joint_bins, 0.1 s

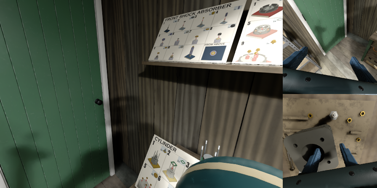R joints -49 11 109 65 -138 93 58, -304 -582 97, 0 0 -100, -17 98 0, 50. L joints 29 61 13 131 -92 83 -21, 418 265 499, 68 -51 -53, -73 -55 -41, 110. Torso joints 480. Base. Head -50 17. Camera 89 -71 694, 62 -73 -29, -76 -64 0

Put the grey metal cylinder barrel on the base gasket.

129 128 127 126 128 126 127 115 128 128 128 128 128 128 128 255 128 128 128 128 128 128
